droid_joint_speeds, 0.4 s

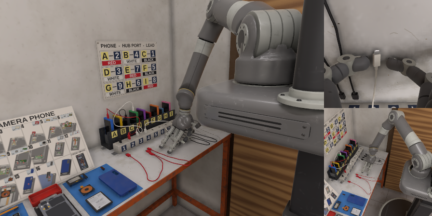R joints 46 65 20 104 -71 18 -64, 523 -241 784, 12 -1 -99, 8 100 0, 27, tips 0 -26 158, 30 124 158, 0 24 160, -30 125 157. Torso joints 902. Base. Camera -108 535 1267, 68 -68 -27, -72 -70 -4

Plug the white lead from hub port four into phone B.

[0.00, 0.00, 0.00, 0.00, 0.00, 0.00, 0.00, 0.90, 0.000, 0.018, 0.000, 0.000, 0.000, 0.000, 0.000, -0.017, -0.001, 0.000, 0.000, 0.000, 0.000, 0.000, 0.000, 0.000]
